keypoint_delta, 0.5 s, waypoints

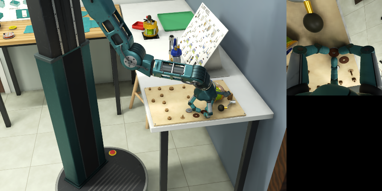R 244 877 1101, 0 100 0, -73 0 -69, 27, tips 0 -23 136, 19 11 136, -17 10 135. Base. Camera 883, -2 57 82, 100 3 0

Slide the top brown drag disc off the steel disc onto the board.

R499500500498500497506501503t500503501i499500501m501499501 B500500500
